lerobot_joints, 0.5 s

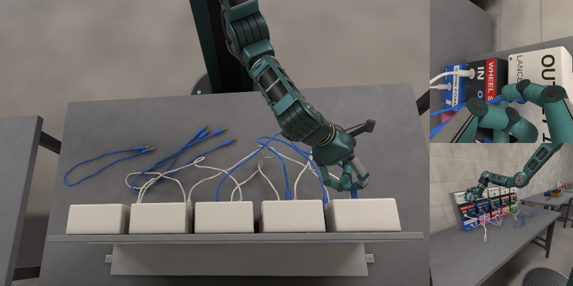R joints -21 35 70 36 -87 26, 630 312 1047, 67 47 -57, 74 -43 51, 15, tips 0 29 106, 8 5 144, -8 4 144. Torso joints 805. Base. Camera 769 66 1799, -33 -10 -94, 1 99 -11
{"j1.pos": -20.8, "j2.pos": 34.7, "j3.pos": 70.2, "j4.pos": 35.8, "j5.pos": -86.9, "j6.pos": 25.9, "grip.pos": 10, "thumb_x.pos": 0.0, "thumb_y.pos": 29.4, "thumb_z.pos": 105.9, "index_x.pos": 8.4, "index_y.pos": 4.8, "index_z.pos": 144.1, "middle_x.pos": -7.8, "middle_y.pos": 4.5, "middle_z.pos": 144.5, "t1.pos": 805.3, "forward.pos": 0.0, "left.pos": 0.0, "turn_left.pos": 0.0}

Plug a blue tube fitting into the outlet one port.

{"j1.pos": -21.3, "j2.pos": 31.9, "j3.pos": 76.1, "j4.pos": 35.2, "j5.pos": -87.8, "j6.pos": 28.0, "grip.pos": 15, "thumb_x.pos": 0.0, "thumb_y.pos": 29.3, "thumb_z.pos": 106.0, "index_x.pos": -12.4, "index_y.pos": -7.0, "index_z.pos": 129.0, "middle_x.pos": 12.9, "middle_y.pos": -7.3, "middle_z.pos": 129.3, "t1.pos": 805.5, "forward.pos": 0.7, "left.pos": 0.0, "turn_left.pos": -0.1}
